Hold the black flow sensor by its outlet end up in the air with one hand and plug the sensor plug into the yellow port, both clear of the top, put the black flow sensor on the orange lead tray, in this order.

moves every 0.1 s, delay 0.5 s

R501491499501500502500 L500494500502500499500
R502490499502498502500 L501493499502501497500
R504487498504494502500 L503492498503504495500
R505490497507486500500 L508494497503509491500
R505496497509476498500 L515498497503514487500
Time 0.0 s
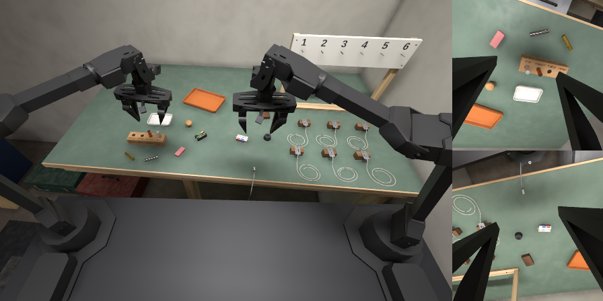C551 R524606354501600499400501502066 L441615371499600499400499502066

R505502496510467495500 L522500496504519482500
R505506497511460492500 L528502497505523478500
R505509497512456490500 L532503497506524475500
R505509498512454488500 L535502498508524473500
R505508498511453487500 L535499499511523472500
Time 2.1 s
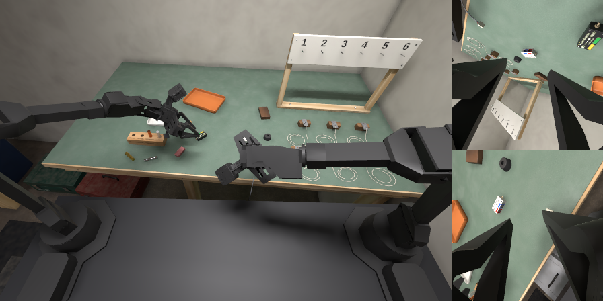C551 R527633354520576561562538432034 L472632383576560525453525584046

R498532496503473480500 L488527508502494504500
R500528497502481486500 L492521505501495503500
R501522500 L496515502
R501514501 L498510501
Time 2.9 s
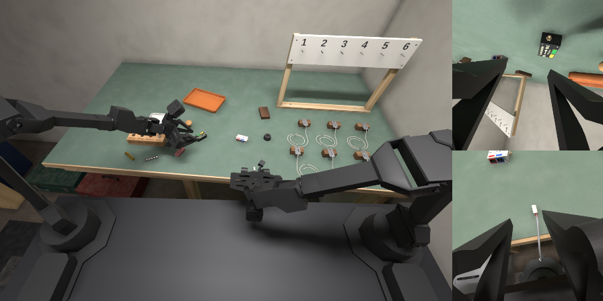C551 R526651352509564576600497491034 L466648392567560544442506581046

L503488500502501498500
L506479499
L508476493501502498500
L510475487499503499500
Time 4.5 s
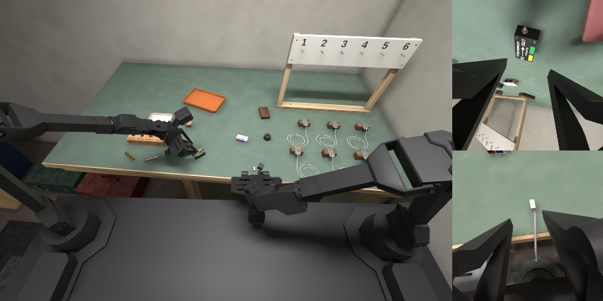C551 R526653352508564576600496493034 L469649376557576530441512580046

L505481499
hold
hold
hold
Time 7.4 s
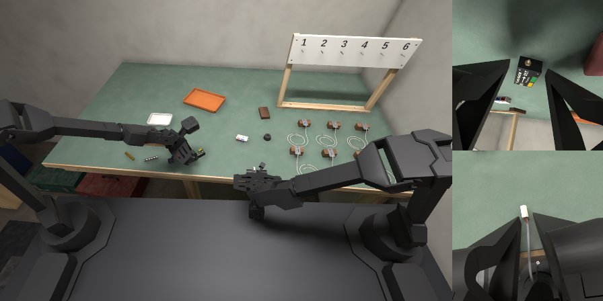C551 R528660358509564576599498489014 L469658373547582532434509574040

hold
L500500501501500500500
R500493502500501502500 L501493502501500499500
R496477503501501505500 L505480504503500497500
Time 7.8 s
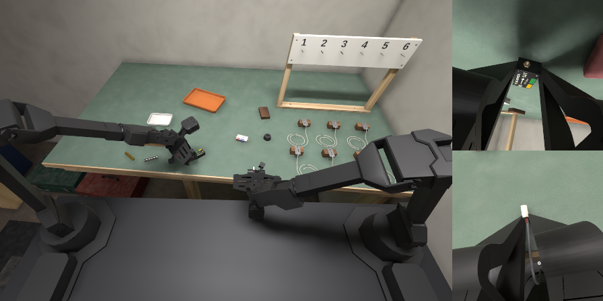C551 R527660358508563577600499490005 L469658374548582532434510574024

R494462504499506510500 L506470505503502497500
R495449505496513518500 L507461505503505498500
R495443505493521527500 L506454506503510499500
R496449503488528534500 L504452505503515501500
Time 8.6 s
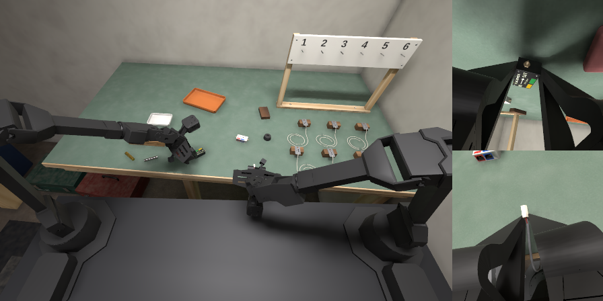C551 R527653358494591542596493528005 L470654374547583529437509577024

R485468500483538540500 L506480498499528497500
R483466500482538539500 L508481498500528495500
R481464501482538539500 L510479498500528492500
R479462502482539538500 L511478499501528489500
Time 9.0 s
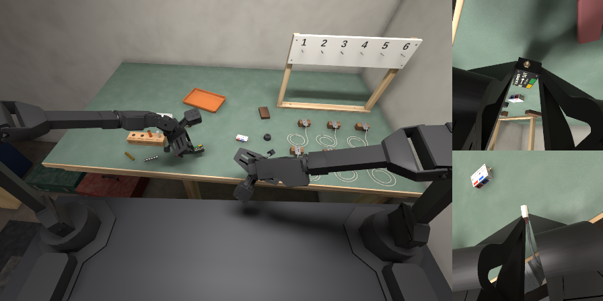C551 R527647358507582556576532443005 L470648373548586516458507590024

R477460504482540537500 L512476499502527487500
R476457506481540537500 L512475500503527485500
R476454508481539536500 L513474501504525484500
R476451510480539536500 L513472503506525482500
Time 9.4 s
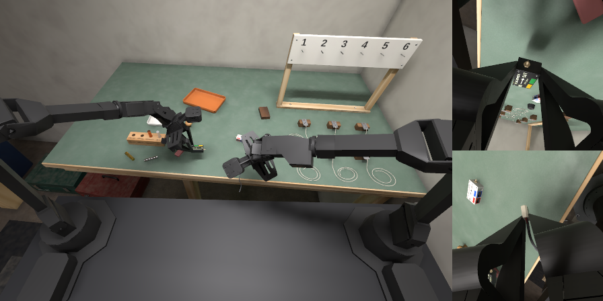C551 R524644357495593538531537413005 L471643371553585499488509599024

R477448512479539536500 L513471504507523481500
R477445514478539535500 L513471505508522479500
R479441517478539535500 L514470506508521478500
R480439520477539534500 L514469507509520478500
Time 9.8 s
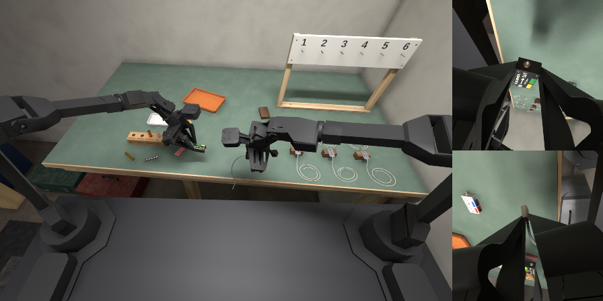C551 R518638357477595523480518404005 L474638370561578483520506598024

R482437522476538534500 L514468507510519477500
R483436524475537534500 L514467508511518476500
R484441527475536532500 L514467508511516476500
R485451529475534529500 L514468508511515477500
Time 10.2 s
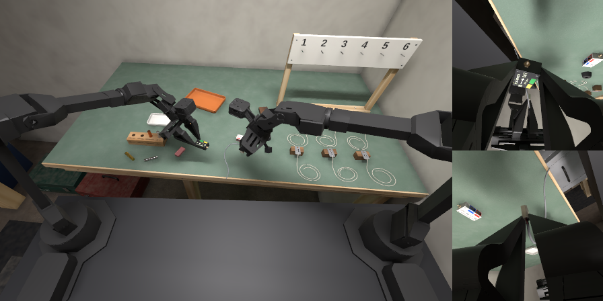C551 R512630360455589514441482421005 L477631370569567472544492589024

R487460529477530526500 L515470507510512479500
R489467527480524523500 L517473506509510482500
R491475523484519518500 L517477504506506487500
R492482518489513513500 L515482503
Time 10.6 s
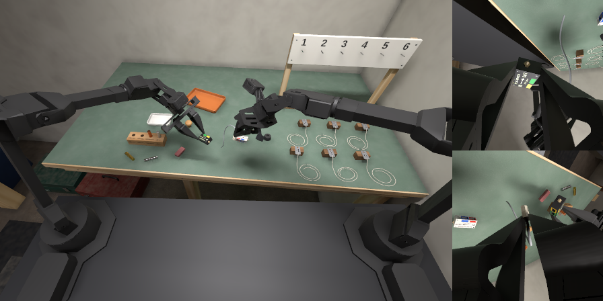C551 R506619366436576512427444461005 L481623371576553463557471577024

R493486513494508509500 L512487502502502495500
hold
R497489506500503504500 L506491501
hold
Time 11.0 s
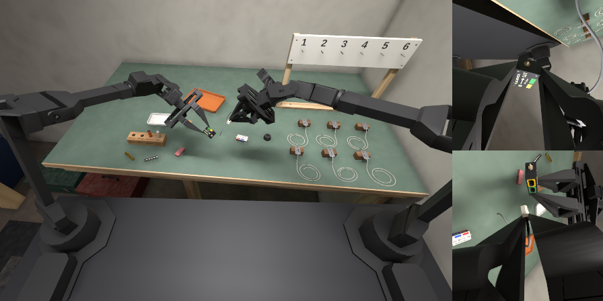C551 R503611373424563515436423498005 L485617373580542458559454566024

hold
hold
hold
hold
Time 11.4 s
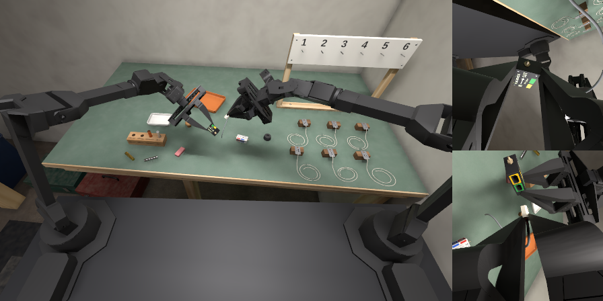C551 R501610376421560516441420507005 L487616373581541458558452565024

hold
hold
hold
hold
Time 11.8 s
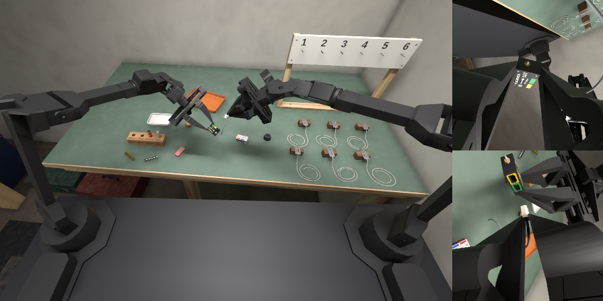C551 R501610376421559516441420508005 L488616373581541457558451565024

hold
hold
hold
hold
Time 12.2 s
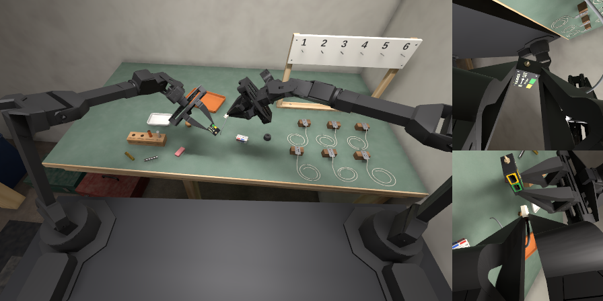C551 R501610376421559516441420508005 L488616373581541457558451565024

hold
hold
hold
hold
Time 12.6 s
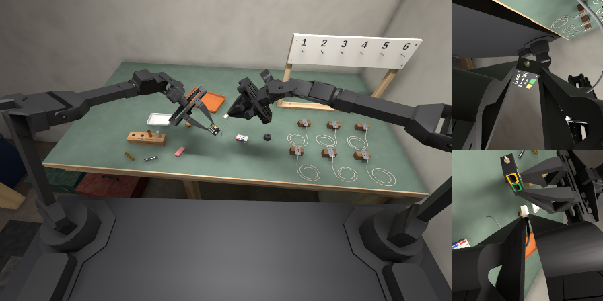C551 R501610376421559516441420508005 L488616373581541457558451565024

R499492501500498501500 L501489499502500498500
R499493500499496501500 L500487498
R499495499497493501500 L499487498
R498496498495491501500
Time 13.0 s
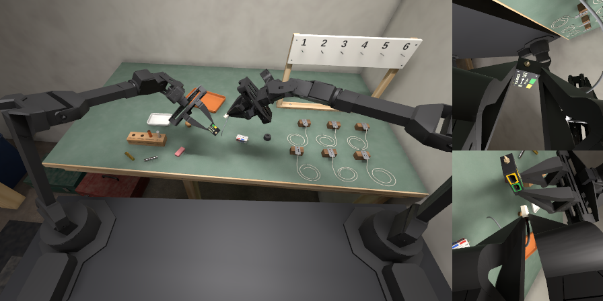C551 R501609376421559516441420508005 L488616373581541457558451565024

R495497495495491502500
R491498491495492502500
R490501489497495502500
R490503489498497501500
R490502490
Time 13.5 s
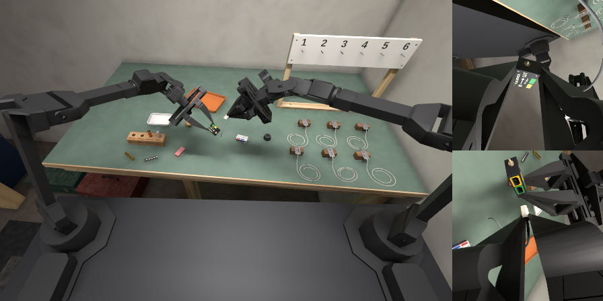C551 R501611375421561510440421507005 L488616373581541457558451565024

R491501492
R493500494
R494499495
hold
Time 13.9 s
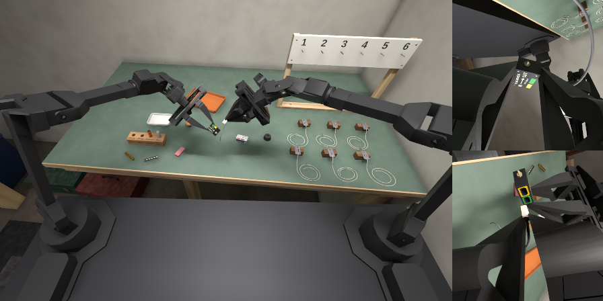C551 R499613372421561501439421507005 L488616373581541457558451565024

hold
hold
R499497499
hold
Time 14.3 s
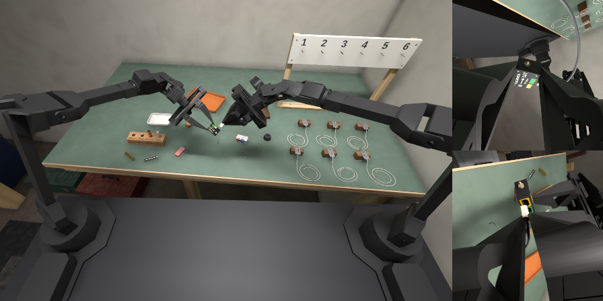C551 R497614370421561501439421507005 L488616373581541457558451565024

hold
hold
hold
hold
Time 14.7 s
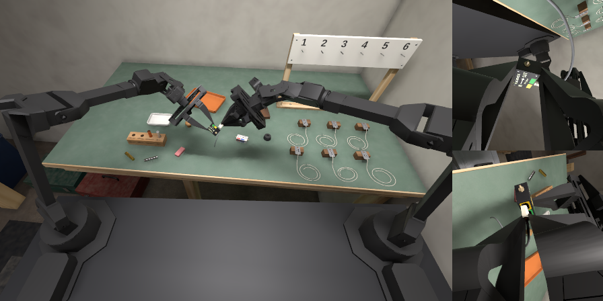C551 R497614370421561500439421507005 L488616373581541457558451565024

hold
hold
hold
hold
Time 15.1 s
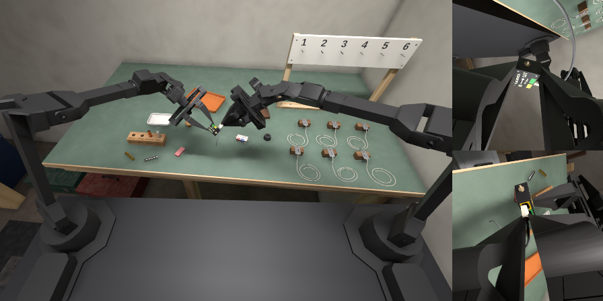C551 R497614370421561500439421507005 L488616373581541457558451565024

hold
hold
hold
hold
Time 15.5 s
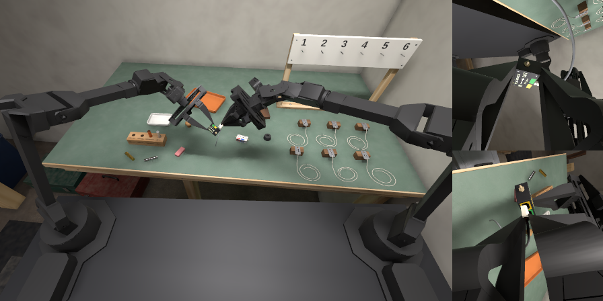C551 R497614370421561500439421507005 L488616373581541457558451565024

R499487498503502503500
R499478498506503504500
R499476497
R500474496
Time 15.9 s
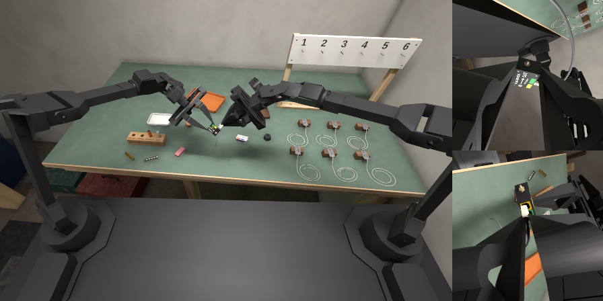C551 R497614370421561500439421507005 L488616373581541457559451565024

L500486498502500497500
R501476496
hold
hold
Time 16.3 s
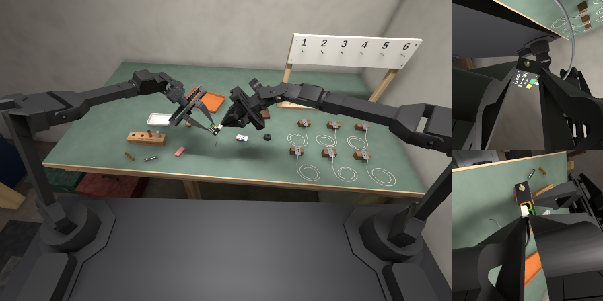C551 R496615370421561503439421507005 L488616373581541457559451565025

hold
hold
R501482498
R500487499504501502500
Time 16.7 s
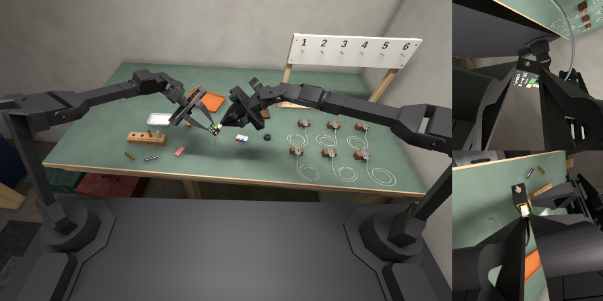C551 R496614370421561504439421506005 L488616373581540457558451565024

R500488499
R500488498
R500488497502500502500
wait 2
R499487496
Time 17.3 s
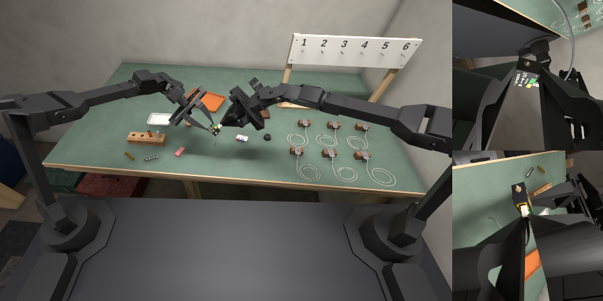C551 R496615370421561505439421506005 L488616373581540457558451565024

R499487495
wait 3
R499487494501499502500
R498488493 L500486499
R498488492501498502500
R497489491 L500485500
R496489490 L500485500502499497500
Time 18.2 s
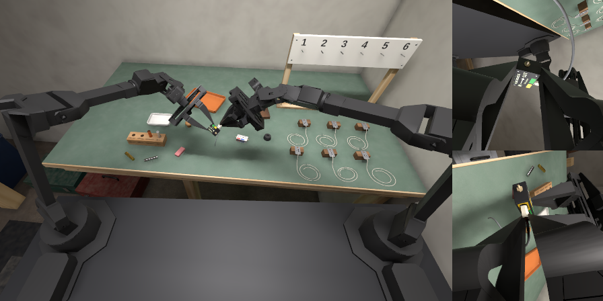C551 R496615370421561505439421506005 L488616373581540457559451565024

R495490489 L500484501
R496490489501498502500
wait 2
R494491486501497502500 L501483502502498497500
R492493482 L501481503501497496500
R490495478500496502500 L501480504
R488496474499495501500 L502478505501496495500
R487497471499494501500 L503476506
R485498467499493501500 L503474508500495494500
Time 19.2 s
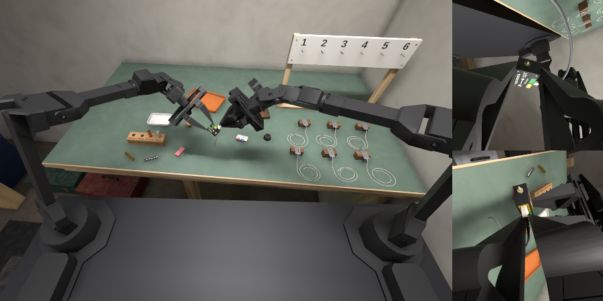C551 R496615370421561505439421505005 L488616373581540457559451565024

R485499466
R487497471499494501500
R490493480500496502500 L502479505501496495500
R494489490501498502500 L501483502502498497500
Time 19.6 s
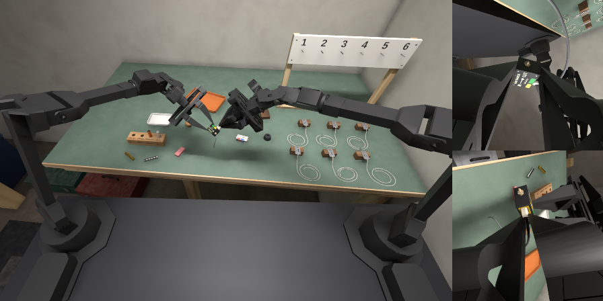C551 R495615369421561505439421505005 L488616373581540457559451565024

R498485498502500503500 L500486500502499498500
R501483504503501503500 L499489498502500498500
R502482506 L499490497503501499500
R502482505
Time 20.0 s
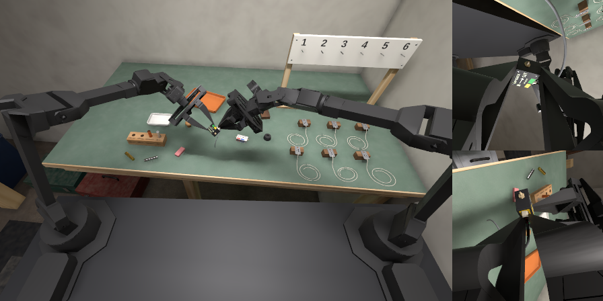C551 R495616368421561505439421505005 L488616373581540457558451565024

R501483503 L499489498502500498500
R500484500502500503500 L500487499
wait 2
R500484500502500503519
L500486498502500497500
hold
R501483500
R506478499503500503500
R512472497
R522465495
R533458493 L500488499502500498500
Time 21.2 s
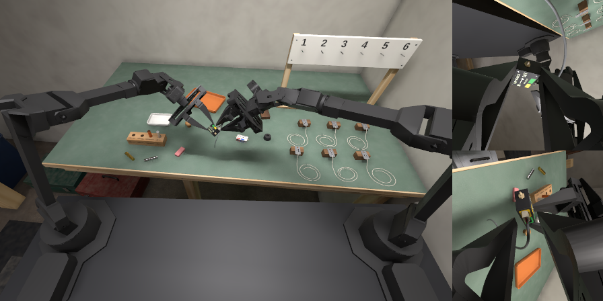C551 R495616368421561505439421505024 L488615373581540457558451565024

R542454491 L497493504501499500500
R549453490 L493499510498497504500
R551454488 L490507522494491512500
R549457487 L488514535490484520500
R543461488 L487521547487476526500
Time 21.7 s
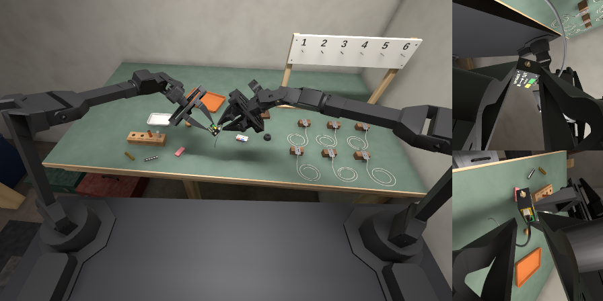C551 R497614368421561505439421504024 L488615373581540457558451565024

R536466489 L487523555487469530500
R528472491 L487523561487464530500
R520477492 L487521565488461529500
R513481494 L487519568489458526500
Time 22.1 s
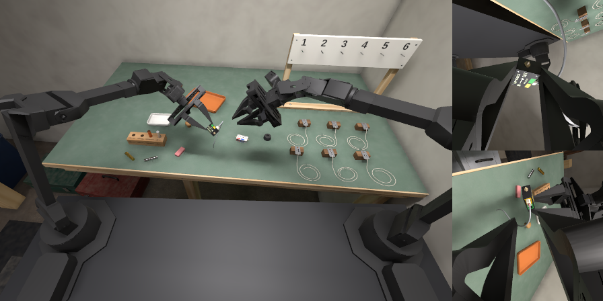C551 R511605366421561505439421504024 L486618376580544459559459569024

R508484495 L486517570491455523500
L486514571493453519500
L485510572496451516500
L484506573498450512500
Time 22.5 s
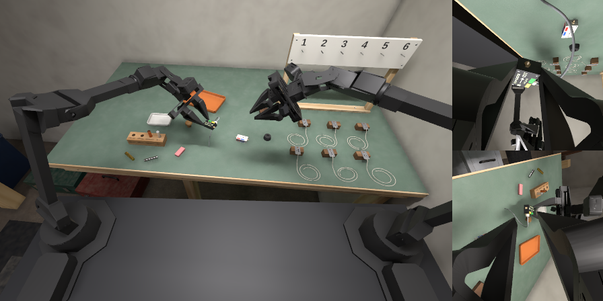C551 R520599363421561506440420504024 L482627391572564474541491591024

L483502573500449508500
L483500573502449504500
L482499572504449500500
L483499568506451497500
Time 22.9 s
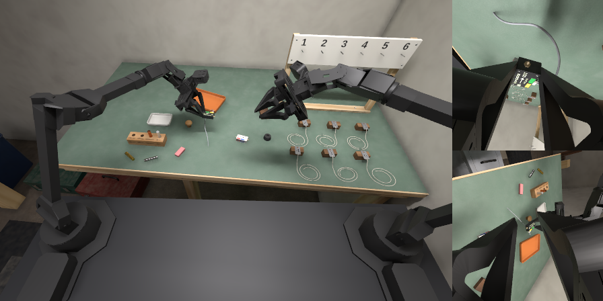C551 R522598363421561506440420504024 L477634411560580497493509599024

L484500562507455495500
L487504552506463495500
L490507541505472495500
L493508528504482497500
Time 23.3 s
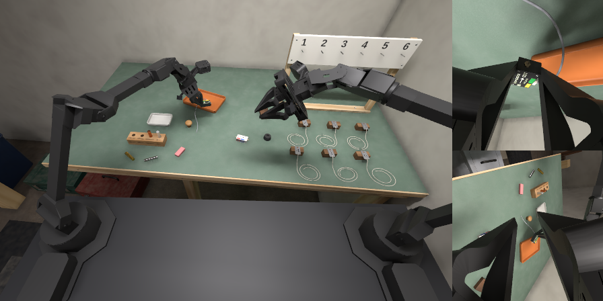C551 R522598363421561506440420504024 L472638432545586523440510580024

L496505517503490498500
L498499510
hold
hold
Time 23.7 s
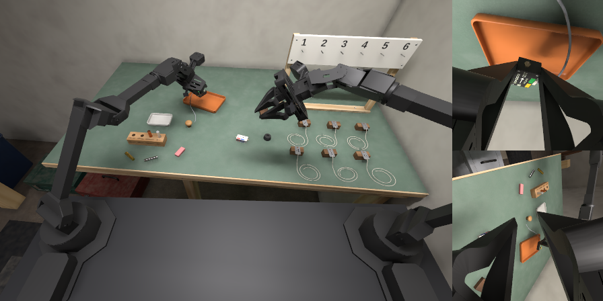C551 R522598363421561506440420504024 L467642449531584544410510543024

hold
L504492502502500499500
L508496499502501499500
L514500496502502499500
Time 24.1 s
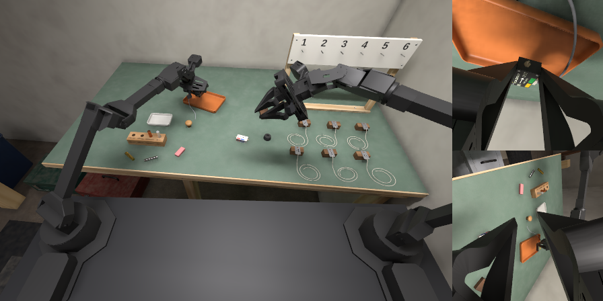C551 R522598363421561506440420504024 L466647453526584548406511533024

L521503494503504499500
L522511492504505499500
L521516493504505499500
L516517495
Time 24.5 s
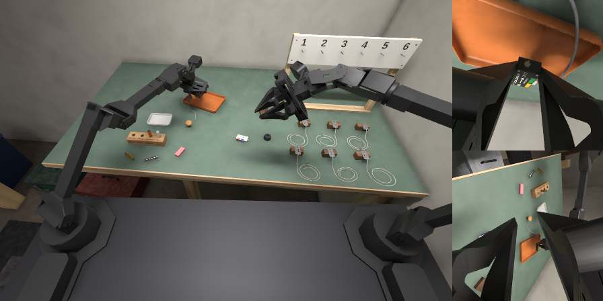C551 R522598363421561506440420504024 L466648453526584547406511533024

L510514497
L506510499
L503506499
hold
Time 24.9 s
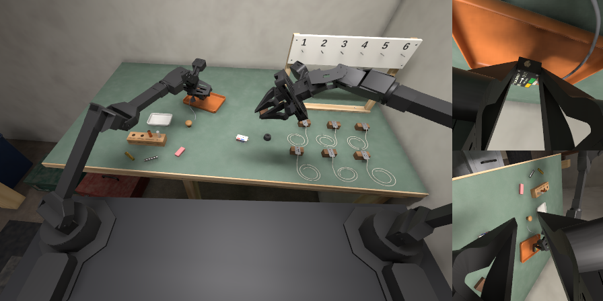C551 R522598363421561506440420504024 L471652452529583548407511536024

hold
L502498499
hold
hold
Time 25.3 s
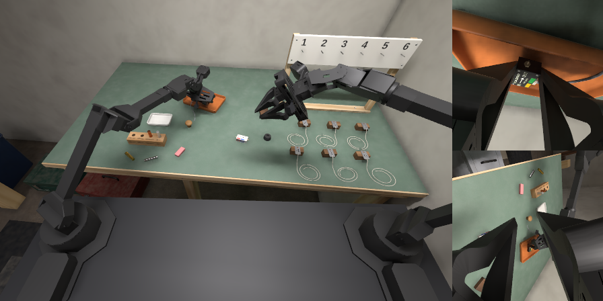C551 R522598363421561506440420504024 L473657451529582549408510538024

L502487501502500498516
L502478503504500498500
L502475504
L502473504
L501464502504500497500
L500452500505500497500
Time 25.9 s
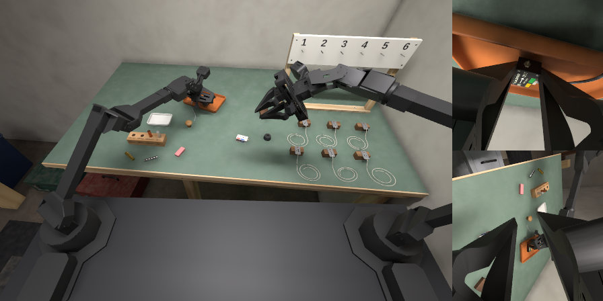C551 R522598363421561506440420504024 L474657451530582550408510538026

L499439497
L496424493506500496500
L494411489
L491406485
